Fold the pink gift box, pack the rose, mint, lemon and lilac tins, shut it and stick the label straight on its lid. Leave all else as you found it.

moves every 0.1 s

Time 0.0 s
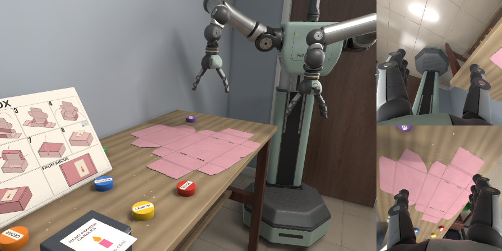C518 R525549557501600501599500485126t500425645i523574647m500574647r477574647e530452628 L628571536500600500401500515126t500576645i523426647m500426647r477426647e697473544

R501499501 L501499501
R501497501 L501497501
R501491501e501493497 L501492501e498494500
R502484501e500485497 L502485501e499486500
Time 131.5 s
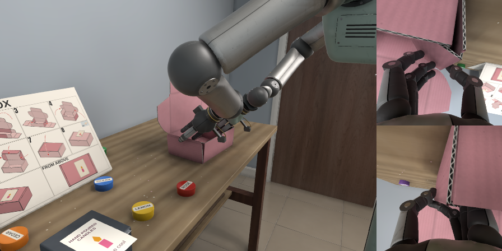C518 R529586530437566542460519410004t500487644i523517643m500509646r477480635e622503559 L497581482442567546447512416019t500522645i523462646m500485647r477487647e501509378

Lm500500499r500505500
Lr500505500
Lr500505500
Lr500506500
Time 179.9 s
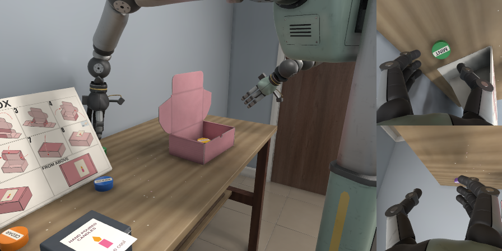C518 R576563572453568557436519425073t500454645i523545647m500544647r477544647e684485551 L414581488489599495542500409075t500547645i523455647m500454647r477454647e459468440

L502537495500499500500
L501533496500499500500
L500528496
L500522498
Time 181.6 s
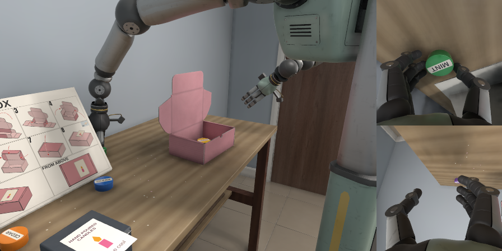C518 R576563572453568557436519425073t500454645i523545647m500544647r477544647e684485551 L413597487489599496543501410053t500537645i523457647m500466647r477466647e462481445

Lt500495500m500505500r500505500
Lt500495500m500505500r500505500
Lt500500499i500505500m500500499r500505500
Lt500501500r500505500
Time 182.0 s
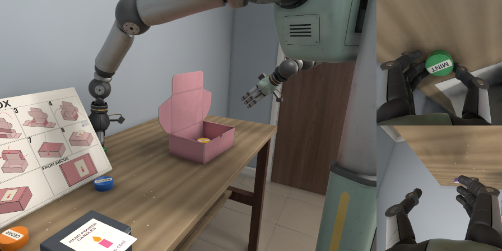C518 R576564572453568557436519425073t500454645i523545647m500544647r477544647e684485551 L413597487489599496543501410050t500535645i523458646m500467647r477471647e462481445

Lr500505500
Li500505500r500505500
Lm500500501r500505500
Lr500505500
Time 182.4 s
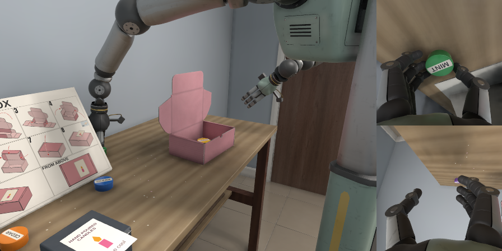C518 R576564572453568557436519425073t500454645i523545647m500544647r477544647e684485551 L413597487489599496543501410052t500536645i523459646m500467646r477476647e463481445

Lr500505500
Li500505501r500505500
Lr500505500
Lr500506500
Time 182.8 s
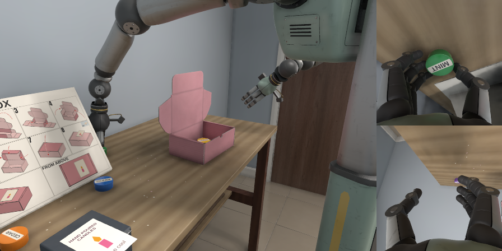C518 R576563572453568557436519425073t500454645i523545647m500544647r477544647e684485551 L413597487489599496543501410052t500536645i523459647m500467647r477482647e463481445

Li500505500r500506500
Lr500506500
Li500500499r500506500
Lr500506500
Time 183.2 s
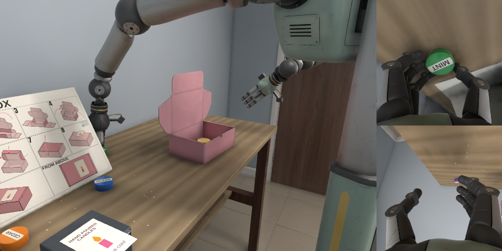C518 R576564572453568557436519425073t500454645i523545647m500544647r477544647e684485551 L413597487489599496543501410052t500536645i523460646m500467647r477488647e462481445

Lr500507499
Li500501501r500507500
Lt500496499i500502501m500503499r500502499
Lt500492499i500505501m500505499r500502499
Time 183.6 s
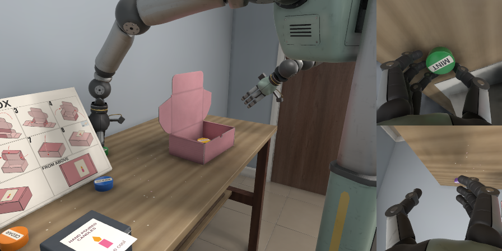C518 R576563572453568557436519425073t500454645i523545647m500544647r477544647e684485551 L413597487489599496543501410049t500535645i523459646m500468647r477494647e463481445

Lt500487497i500507500m500507498r500503497
Li500508500m500506499r500504498
Lt500491498i500509500m500508499r500504499
Lt500493499i500508500r500504500
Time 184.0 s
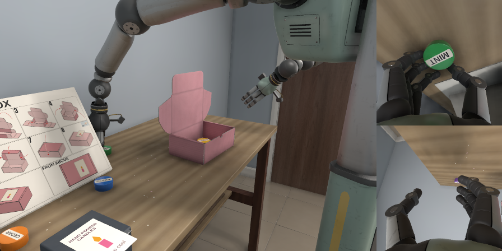C518 R576564572453568557436519425073t500454645i523545647m500544647r477544647e684485551 L413597487489599496543501410033t500525643i523463646m500474646r477498645e463481445

Lt500494500i500508500m500505500r500504500
Lt500495499i500508499m500505499
Lt500495499i500508499r500504499
L501499499500500500500t500495499i500508499m500504499r500504499
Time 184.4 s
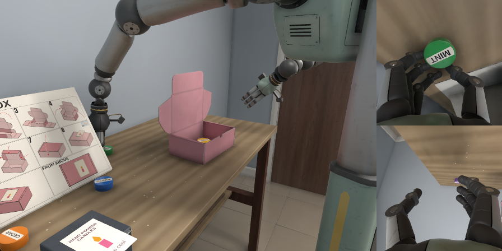C518 R576564572453568557436519425073t500454645i523545647m500544647r477544647e684485551 L413597487489599496543501410024t500521643i523467646m500479645r477502644e463481445

Li500508500m500503500r500504499
hold
Lt500496499i500505500m500503500r500498500
Lm500503500
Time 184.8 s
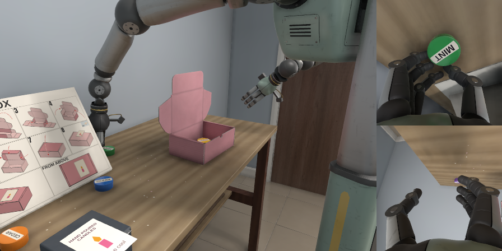C518 R576563572453568557436519425073t500454645i523545647m500544647r477544647e684485551 L413597487489599496543501410018t500517642i523473646m500481645r477504644e462481445

Lt500503501i500499500m500498501r500489502
L502499498499500500500t500516503i500490501m500485502r500478504
Lt500528503i500483501m500475502r500458503
Lt500527503i500482501m500477501r500465502
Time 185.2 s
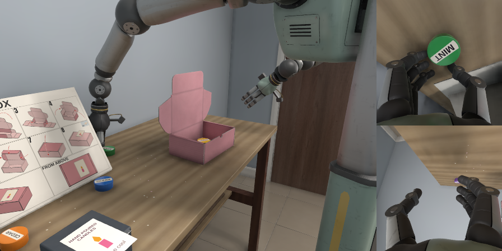C518 R576563572453568557436519425073t500454645i523545647m500544647r477544647e684485551 L414597487489599495543500410038t500527644i523469646m500471647r477484647e463481445

Lt500519501i500484500
L500499499i500487500r500486499
hold
L501498499i500498500r500495499
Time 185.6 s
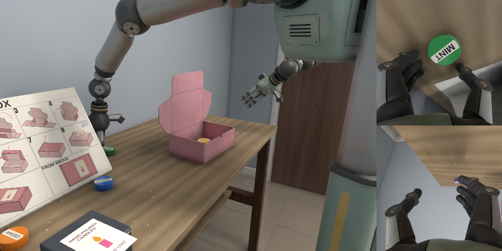C518 R576564572453568557436519425073t500454645i523545647m500544647r477544647e684485551 L413597487489599495543500410070t500545645i523452647m500457647r477458647e463481445

Li500503500
L501498499501500500500i500504500
hold
Li500502500
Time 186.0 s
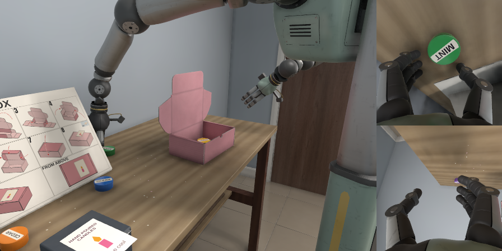C518 R576563572453568557436519425073t500454645i523545647m500544647r477544647e684485551 L413596487489599496543501410071t500545645i523455647m500457647r477456647e462481444

L504499501501500499500
L508499503501500497500
L511500505501500495500
L514501506502500494500
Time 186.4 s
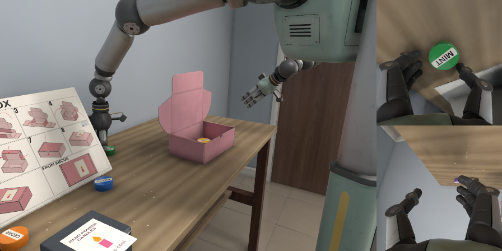C518 R576563572453568557436519425073t500454645i523545647m500544647r477544647e684485551 L417597489495600497543500410071t500545645i523455647m500457647r477456647e463481445

L510501503
L504500500501500499500
hold
Lt500499500i500501500m500501500r500501500
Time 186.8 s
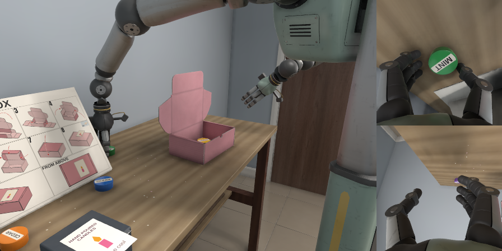C518 R576563572453568557436519425073t500454645i523545647m500544647r477544647e684485551 L419597490497600498543500410071t500545645i523456647m500457647r477456647e463482445

Lt500496500i500505500m500504500r500504500
Lm500505500r500505500
Lt500495500i500505500m500505500r500505500
Lt500495500i500505500m500505500r500505500
Lt500495500i500505500m500505500r500505500
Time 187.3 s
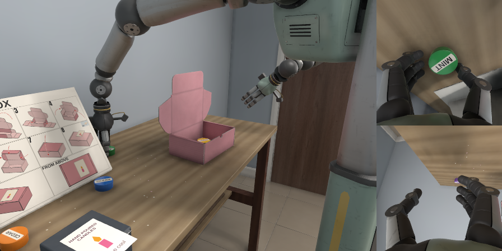C518 R576564572453568557436519425073t500454645i523545647m500544647r477544647e684485551 L419597490497600498543500410061t500541645i523461647m500462647r477461647e463482445

Lt500495500i500505500m500505500r500505500
Lt500495500i500505500m500505500r500505500
Lt500495500i500505500m500505500r500505500
Lt500495500i500505500m500505500r500505500
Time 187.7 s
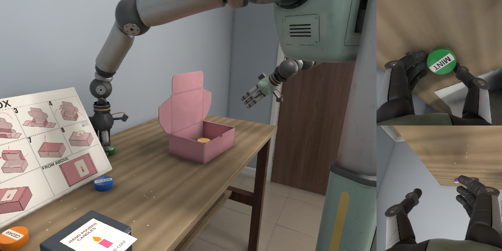C518 R576563572453568557436519425073t500454645i523545647m500544647r477544647e684485551 L419597490497600498543500410051t500536645i523466647m500467647r477467647e463482445

Lt500495500i500505500m500505500r500505500
Lt500495500i500505500m500506500r500505500
Lt500499500i500501500m500506500r500505500
Lm500501500r500505500
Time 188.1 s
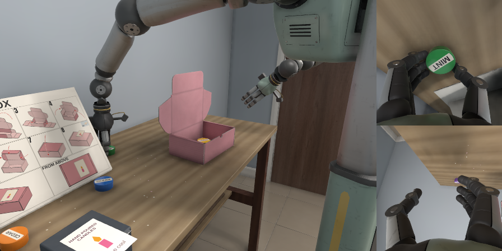C518 R576563572453568557436519425073t500454645i523545647m500544647r477544647e684485551 L419597490497600498543500410044t500533646i523470647m500471647r477472647e463482445

Lr500505500
Lr500505500
Lm500500499r500505500
Lr500505500
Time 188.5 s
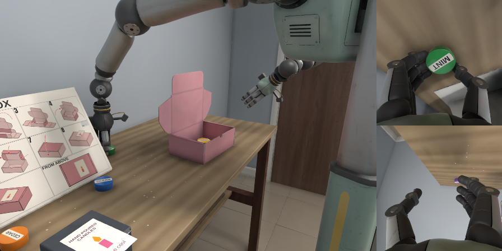C518 R576564572453568557436519425073t500454645i523545647m500544647r477544647e684485551 L419597490497600498543500410046t500534646i523469647m500471647r477478647e463482445

Lr500505500
Lr500505500
Lr500505500
Lr500505500
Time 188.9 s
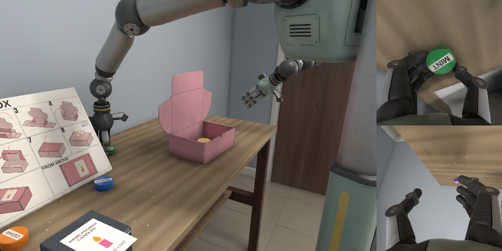C518 R576564572453568557436519425073t500454645i523545647m500544647r477544647e684485551 L419597490497600498543500410046t500534646i523469647m500470647r477483647e463482445

Lr500505500
Lr500505500
Lr500506500
Lr500506500
